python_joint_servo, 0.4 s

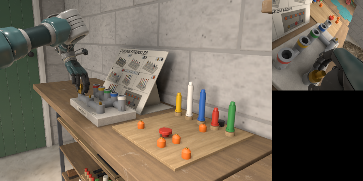R joints 116 51 -135 69 -78 109 -20, 498 -459 85, 1 0 -100, -89 -46 -1, 39, tips 15 20 124, 24 74 125, 6 74 126, -10 40 66, -21 39 60. Torso joints 626. Base. Camera -563 -398 322, 93 -29 -23, -30 -95 0
arm.servo_j([2.024, 0.887, -2.356, 1.202, -1.358, 1.902, -0.341])
arm.gripper.move(0.039)
arm.move_thumb(0.015, 0.020, 0.124)
arm.move_index(0.024, 0.074, 0.125)
arm.move_middle(0.006, 0.074, 0.126)
arm.move_ring(-0.010, 0.040, 0.066)
arm.move_little(-0.021, 0.039, 0.060)
torso.move(0.626)
base.move(0.000, 0.000, 0.000)

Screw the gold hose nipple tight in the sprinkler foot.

arm.servo_j([2.117, 1.096, -2.291, 1.637, -1.844, 1.745, -0.890])
arm.move_ring(-0.010, 0.041, 0.065)
